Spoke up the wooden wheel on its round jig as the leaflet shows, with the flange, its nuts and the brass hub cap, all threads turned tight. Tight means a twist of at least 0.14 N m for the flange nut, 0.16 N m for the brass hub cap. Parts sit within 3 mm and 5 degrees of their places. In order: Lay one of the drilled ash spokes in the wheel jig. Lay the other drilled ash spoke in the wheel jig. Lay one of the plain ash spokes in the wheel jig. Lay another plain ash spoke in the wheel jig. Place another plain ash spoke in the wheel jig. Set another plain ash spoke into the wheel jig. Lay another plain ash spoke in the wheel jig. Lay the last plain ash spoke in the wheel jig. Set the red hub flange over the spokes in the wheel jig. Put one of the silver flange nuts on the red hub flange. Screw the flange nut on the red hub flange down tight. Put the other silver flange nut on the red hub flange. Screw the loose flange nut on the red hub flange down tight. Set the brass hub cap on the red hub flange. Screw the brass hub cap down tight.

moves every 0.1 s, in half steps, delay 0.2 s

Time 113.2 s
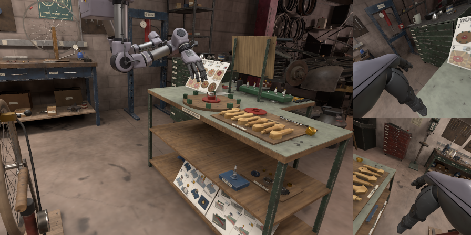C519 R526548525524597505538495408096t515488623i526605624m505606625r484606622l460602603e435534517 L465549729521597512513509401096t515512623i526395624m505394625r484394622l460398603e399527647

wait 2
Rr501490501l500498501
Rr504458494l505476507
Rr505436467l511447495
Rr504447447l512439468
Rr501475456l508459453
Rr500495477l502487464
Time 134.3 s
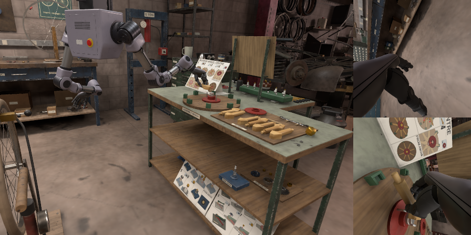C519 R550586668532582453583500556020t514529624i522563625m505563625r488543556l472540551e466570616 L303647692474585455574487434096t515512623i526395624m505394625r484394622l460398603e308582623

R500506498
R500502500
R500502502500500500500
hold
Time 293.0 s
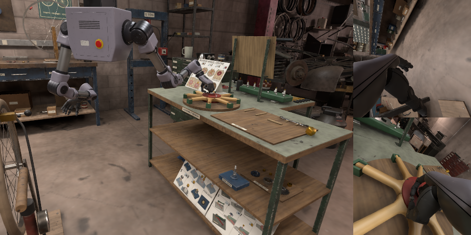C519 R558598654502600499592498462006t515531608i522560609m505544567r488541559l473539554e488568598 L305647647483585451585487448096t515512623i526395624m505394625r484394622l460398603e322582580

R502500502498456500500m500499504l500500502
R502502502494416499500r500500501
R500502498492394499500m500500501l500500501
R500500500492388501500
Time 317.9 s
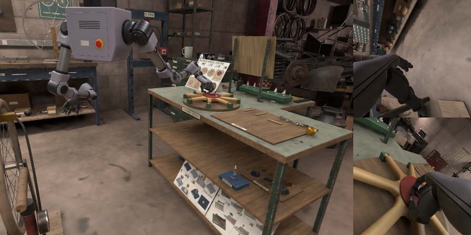C519 R558598654509599487582486445005t514532608i522560610m505543565r488541558l473538553e486563607 L305647647483585451585487448096t515512623i526395624m505394625r484394622l460398603e322582580

R502500498493386513500m500500505r500499504l500499503
R502500502494382515500
R504500502494384515500r500500502l500500502
R502500502494382515500m500500502r500500502l500500502
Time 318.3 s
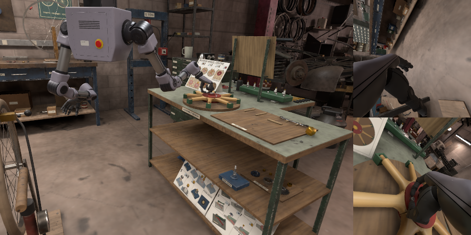C519 R558598654508599488599493512005t515532608i522561610m505543568r489541560l473538554e488572589 L305647647483585451585487448096t515512623i526395624m505394625r484394622l460398603e322582580

R502500502494382515500
R500500502494384515500
R500500502495392513500i500501501
R500500500499428510500
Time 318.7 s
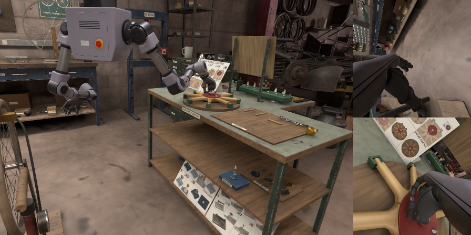C519 R559598655508599488559505581005t515532608i522561609m505543571r489540563l473538557e501569572 L305647647483585451585487448096t515512623i526395624m505394625r484394622l460398603e322582580

R500500500501472506500t500501501i500499501m500500503r500500503l500500502
Rt500505501i499495500
Rl500500502
Ri499496500
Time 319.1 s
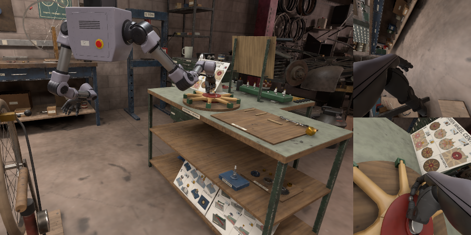C519 R559598655508599490511509599005t515532608i522561610m505543571r489540564l473537557e511562569 L305647647483585451585487448096t515512623i526395624m505394625r484394622l460398603e322582580

Rt501501498i500498498
Rt501503497i500496497m500500498r500500498l500500498
R500502498500508498500t501504497m500500497r500500497
R500502498503546494500t501506498i499493497m500500497l500500497
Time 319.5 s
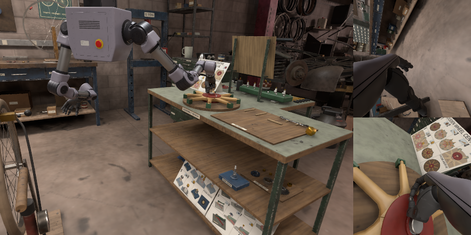C519 R559598655507599490510509599002t515534609i522558610m505543574r489540566l473537559e511562569 L305647647483585451585487448096t515512623i526395624m505394625r484394622l460398603e322582580

R500502496507588489500t501507498i499492496m500500497r500500497
R498502496509610487500m500500497r500500497l500500498
R498502496509616487500t501508497i499491495m500500497l500500498
R498502498508618485500m500500497r500500497l500500498
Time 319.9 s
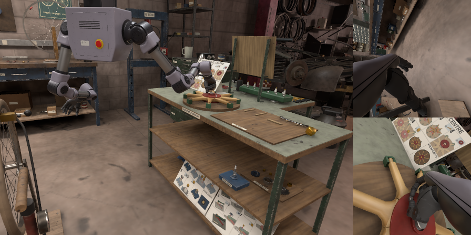C519 R559598654508599490548505587000t515535608i522558610m505543570r489540562l473538556e506566569 L305647647483585451585487448096t515512623i526395624m505394625r484394622l460398603e322582580

R496502498506618485500t502509497i499490494m500500497l500500498
R496502498506618485500
R496502500506616485500i499490494m500500497r500501498l500501498
R496502500506616483500
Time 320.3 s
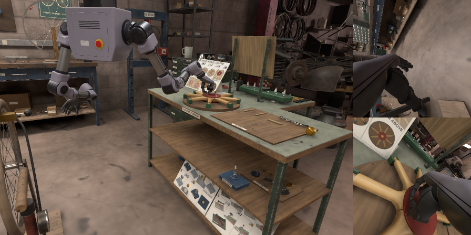C519 R558598654508599489597495524000t514535608i522557610m505543566r489540559l473538554e491573583 L305647647482585451585488448096t515512623i526395624m505394625r484394622l460398603e322582580

R496502502506608485500t502507497i499492495
R498500502503572490500t501503499i500497499m500500501r500499501l500499501
Rt501500500i500501500m500500502
R500500500t501499500
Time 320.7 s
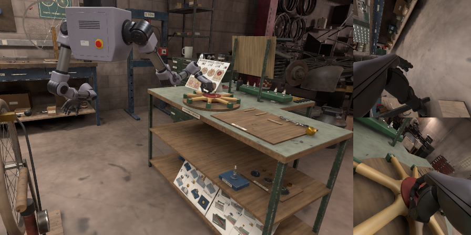C519 R558598654508599488585486449000t513535608i522557610m505543564r488541557l473538552e486566603 L305647647482585451585488448096t515512623i526395624m505394625r484394622l460398603e322582580

R500500500500500500500t501499500i500502500
Rt501498500
Rt500497500i500502500
Rt500497500
Rt500497500
hold
